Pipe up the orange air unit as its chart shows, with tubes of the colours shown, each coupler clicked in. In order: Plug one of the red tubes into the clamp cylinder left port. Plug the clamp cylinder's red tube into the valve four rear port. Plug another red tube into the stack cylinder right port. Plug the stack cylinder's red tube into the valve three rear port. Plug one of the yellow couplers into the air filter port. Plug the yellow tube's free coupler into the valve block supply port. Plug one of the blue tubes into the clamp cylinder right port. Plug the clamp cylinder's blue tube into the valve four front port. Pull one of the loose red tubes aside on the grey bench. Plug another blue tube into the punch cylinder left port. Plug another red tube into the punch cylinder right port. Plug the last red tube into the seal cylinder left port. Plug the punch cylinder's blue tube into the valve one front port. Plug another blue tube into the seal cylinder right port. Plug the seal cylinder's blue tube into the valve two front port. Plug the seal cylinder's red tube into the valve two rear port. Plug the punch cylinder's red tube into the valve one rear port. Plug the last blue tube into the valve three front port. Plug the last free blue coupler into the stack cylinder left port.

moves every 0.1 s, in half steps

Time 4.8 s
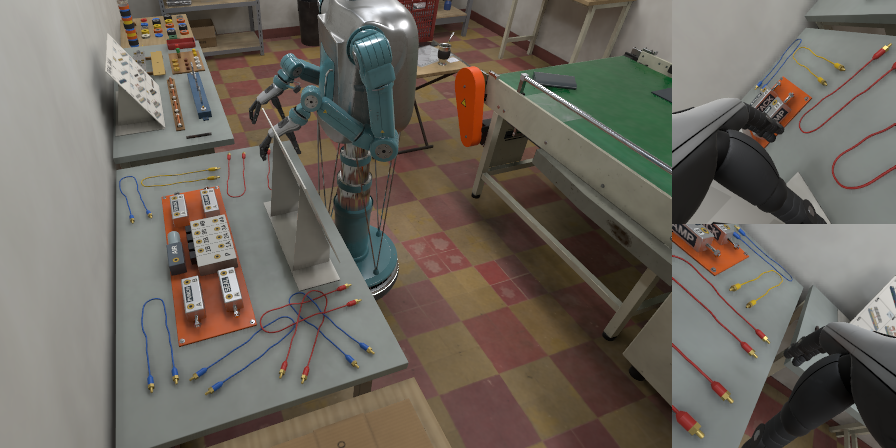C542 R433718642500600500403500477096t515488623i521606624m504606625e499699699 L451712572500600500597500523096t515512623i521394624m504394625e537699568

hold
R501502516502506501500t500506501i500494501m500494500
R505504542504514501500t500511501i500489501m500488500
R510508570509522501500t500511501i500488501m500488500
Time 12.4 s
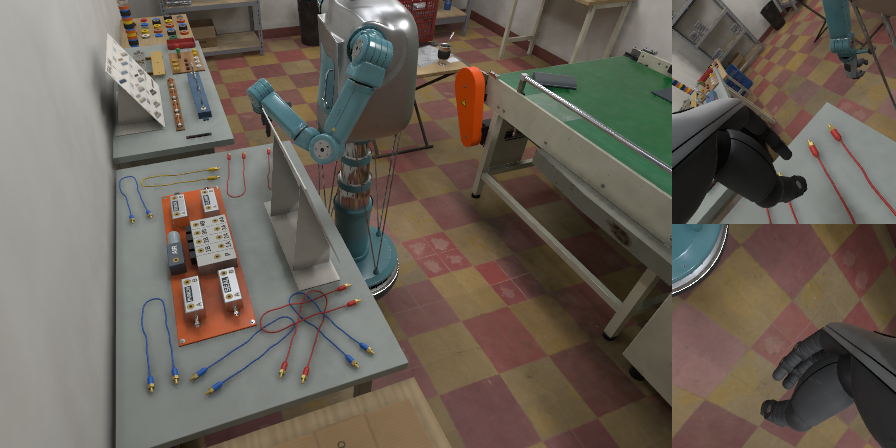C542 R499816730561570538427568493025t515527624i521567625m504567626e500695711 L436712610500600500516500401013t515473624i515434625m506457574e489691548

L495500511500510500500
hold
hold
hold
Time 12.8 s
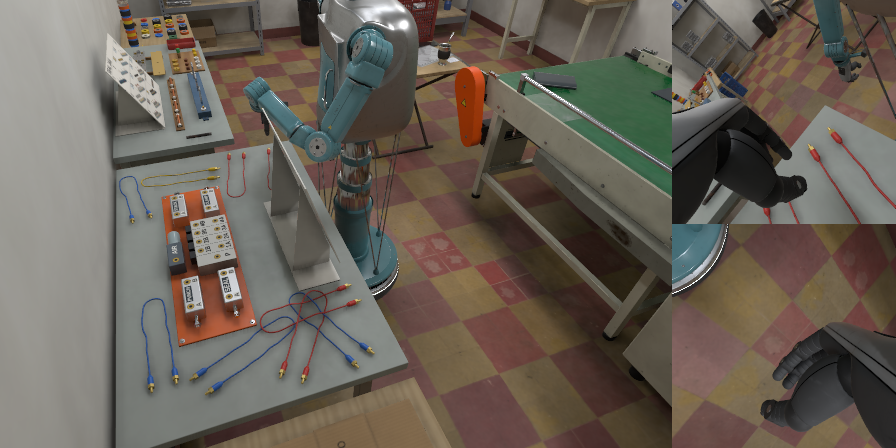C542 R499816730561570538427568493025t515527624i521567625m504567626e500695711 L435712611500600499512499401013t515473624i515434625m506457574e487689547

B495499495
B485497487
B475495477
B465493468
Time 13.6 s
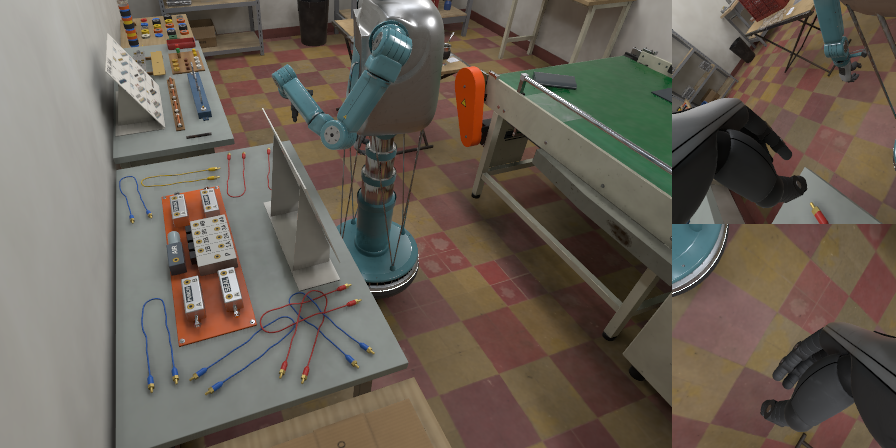C542 R549816743567570525427568508025t515527624i521567625m504567626e541695723 L463712639500600499492499400013t515473624i515434625m506457574e499689564

B436489441
B435489440
B435489441
B437489443
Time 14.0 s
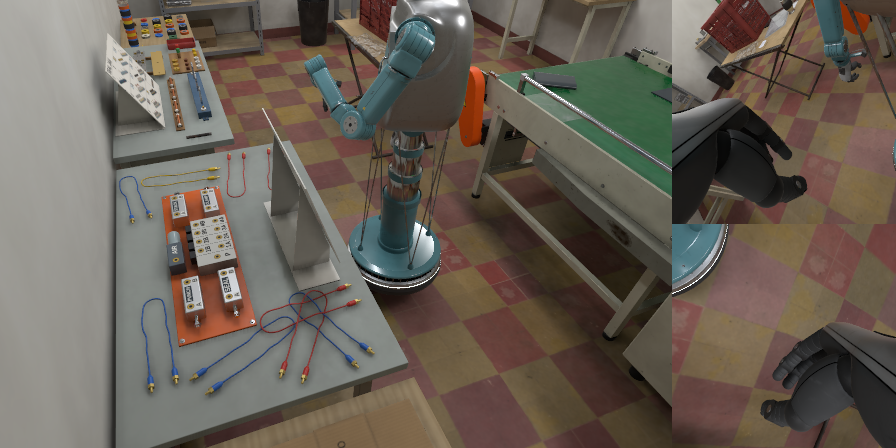C542 R597816746571570512429568521025t515527624i521567625m504567626e585695728 L493712660500600499474499404013t515473624i515434625m506457574e515689579

B441490446
B448490451
L498500498 B455491457
B463493465
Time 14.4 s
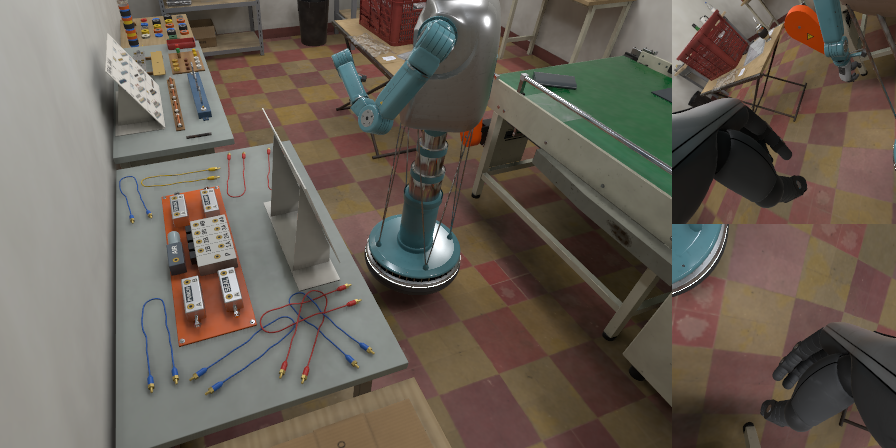C542 R634816742571570502433568531025t515527624i521567625m504567626e622695726 L519711672499600499460499408013t515473624i515434625m506457574e530689589

B471495474
B481496483
B492498492
R498500500500502500500 B501503495
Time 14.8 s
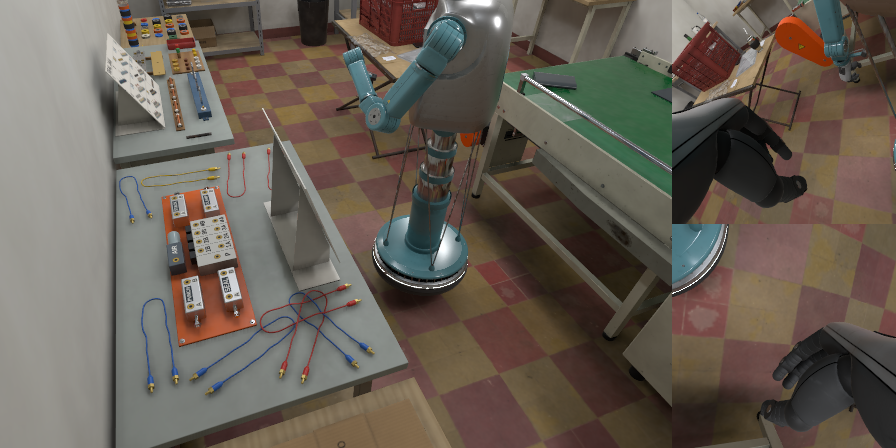C542 R646816739571570499434567534025t515527624i521567625m504567626e636695723 L528711674499600500456499410013t515473624i515434625m506457574e537689592

B506511489
B510521479
B514530470
B518538462
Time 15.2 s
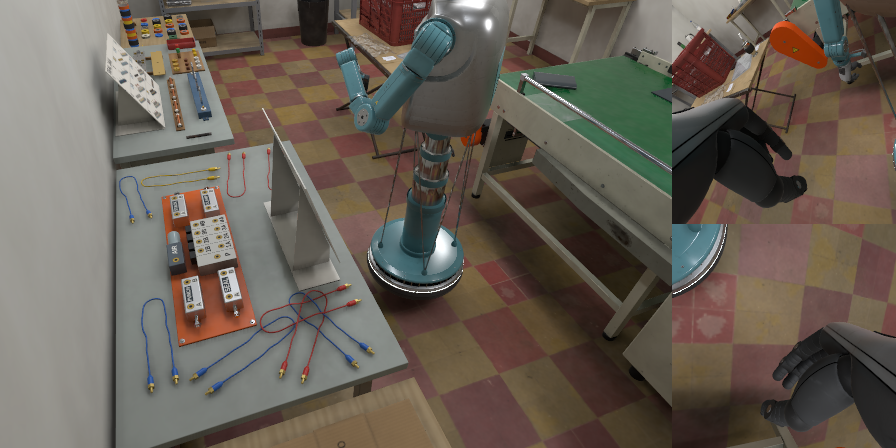C542 R644816728571570493437567539025t515527624i521567625m504567626e634695715 L522711672499600500450499414013t515473624i515434625m506457574e527689590

B522545455
B526551449
B528555444
B530557441
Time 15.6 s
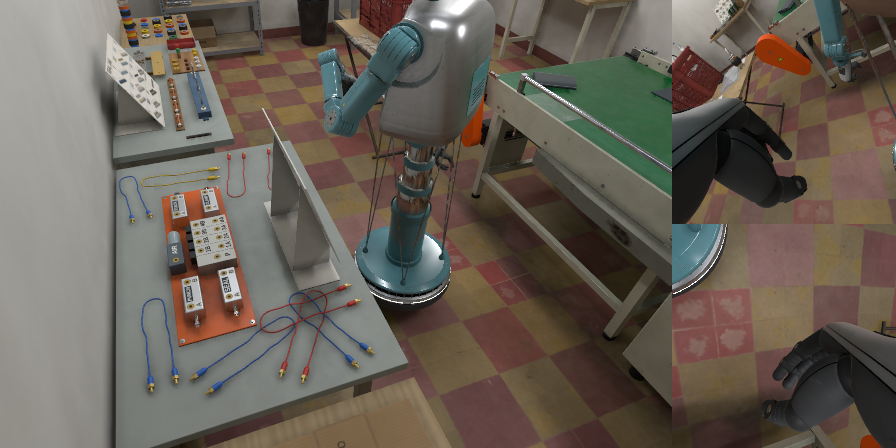C542 R638816704569570482444567549025t515527624i521567625m504567626e626695693 L508711667499600500437499423013t515473624i515434625m506457574e502689586

B530558440
B530559441
B530557442
B528554445
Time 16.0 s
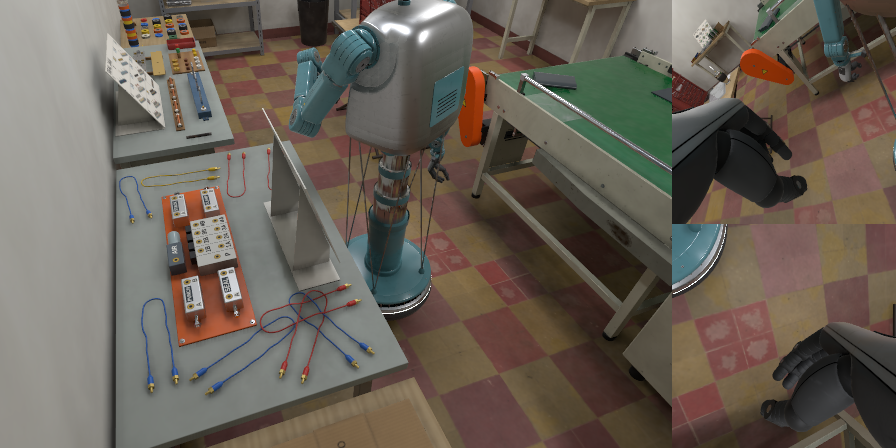C542 R627816678565570470454567558025t515527624i521567625m504567626e613695669 L492711666500600500424500435013t515473624i515434625m506457574e471689587

B525550449
B522544455
B519537463
B515529471
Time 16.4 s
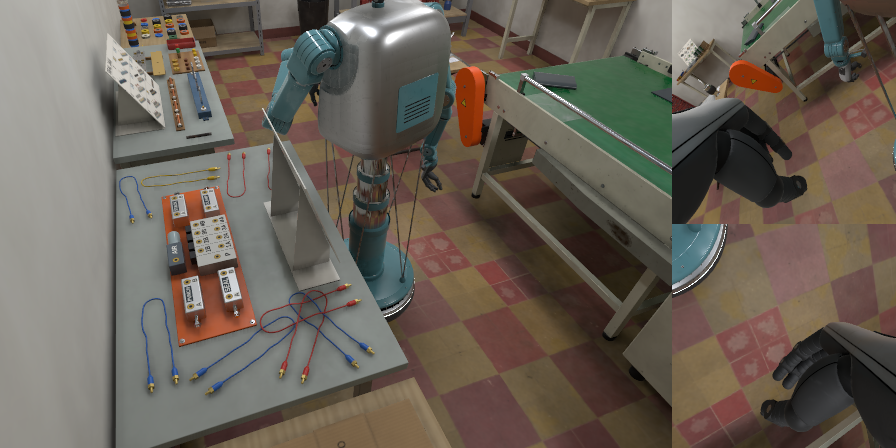C542 R616816661560570462462567563025t515527624i521567625m504567626e601695653 L481711666500600500416500446013t515473624i515434625m506457574e448689591

B510520479
B505511488
hold
hold
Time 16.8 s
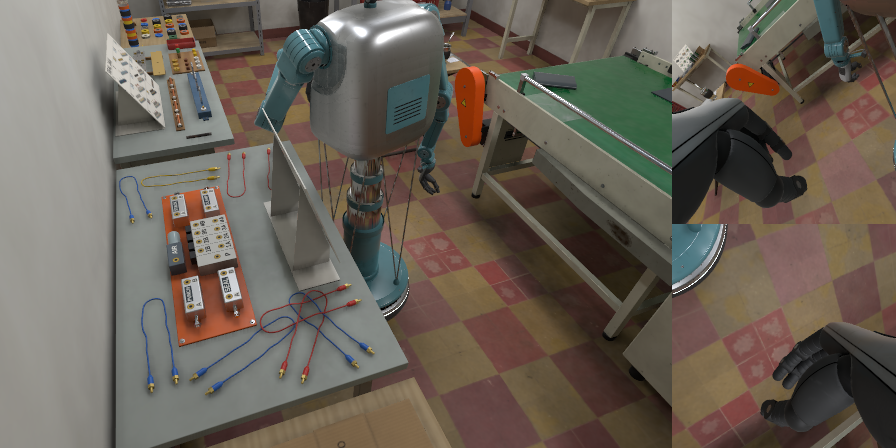C542 R613816657559570460464567564025t515527624i521567625m504567626e597695649 L479711667500600500414500448013t515473624i515434625m506457574e442689593

hold
hold
hold
R500496500e499496498 L500496500e493492500
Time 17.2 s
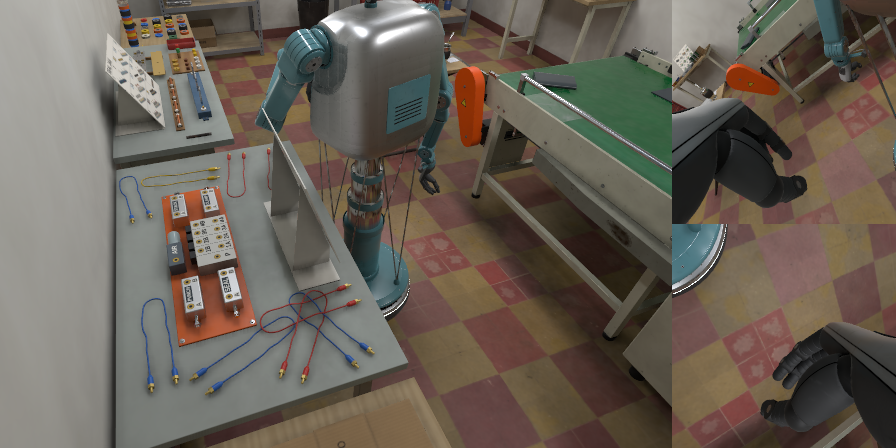C542 R613816657559570460464567564025t515527624i521567625m504567626e597695649 L479711667500600500414500448013t515473624i515434625m506457574e442689593

R498484501e499486494 L500484500e481474500
R498468501e498470489 L500466500e474450499
R500454500e508458486 L500452500e472438500
R501446497e518452480 L500446500e473434502
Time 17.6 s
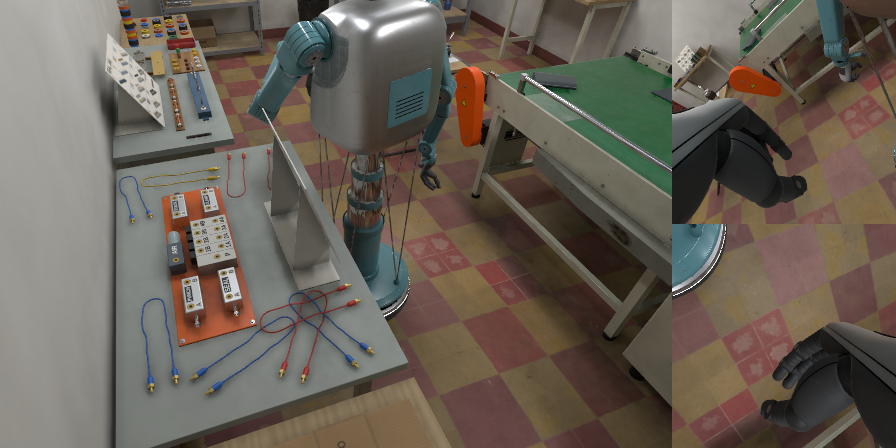C542 R613809658559570460464567564025t515527624i521567625m504567626e598689647 L479703667499600500414499448013t515473624i515434625m506457574e437681593

R500448500e515452482 L500450500e478438502
R502456499e503458489 L500458500e483440499
R501468497e479466501 L500470500e485446495
R501484497e471482506 L500486500e490460495
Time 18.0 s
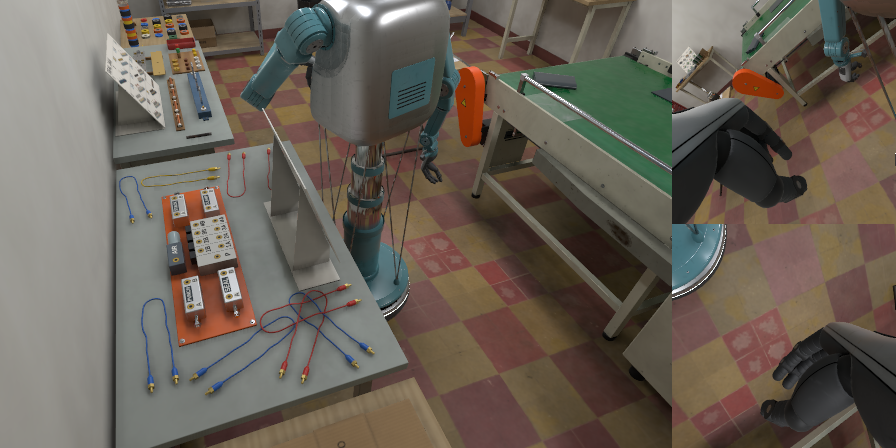C542 R613800657559570460464567564025t515527624i521567625m504567626e598681644 L479695667499600500414499448013t515473624i515434625m506457574e433668593

hold
hold
hold
hold
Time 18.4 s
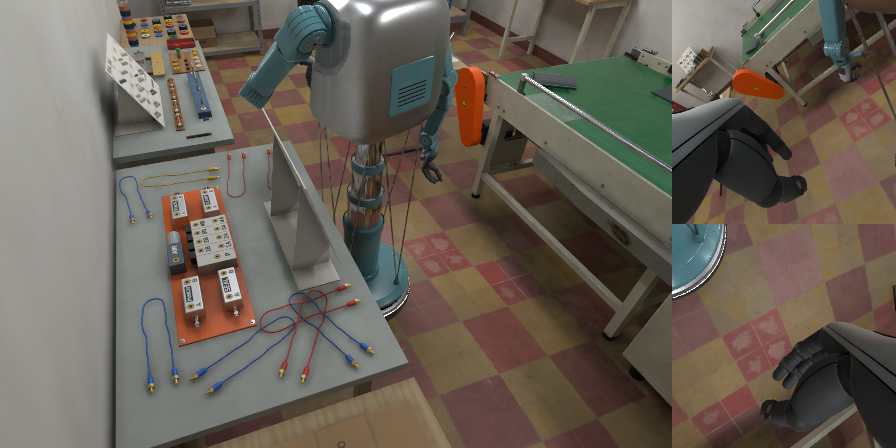C542 R613800657559570460464567564025t515527624i521567625m504567626e596680645 L479696667500600500414499448013t515473624i515434625m506457574e433666593

hold
E506501
E528503
E560507
E594511
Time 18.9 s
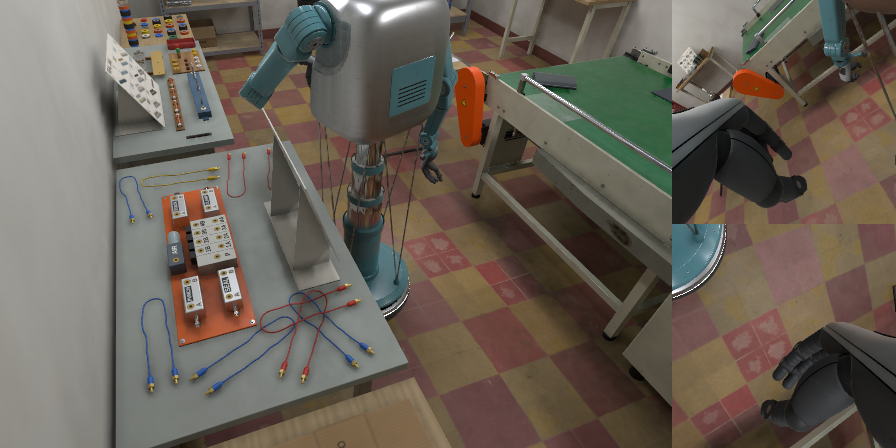C542 R613800657559570460464567564025t515527624i521567625m504567626e596680645 L479695667499600500414500448013t515473624i515434625m506457574e433666593

E617514
E626515
E618514
E595512
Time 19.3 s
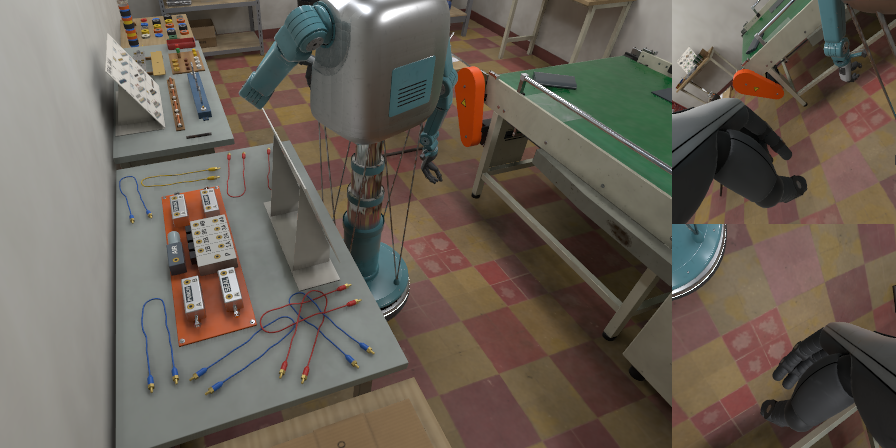C542 R613800657559570460464567564025t515527624i521567625m504567626e596680645 L479695667500600500414500448013t515473624i515434625m506457574e433666593

E560507
hold
hold
hold
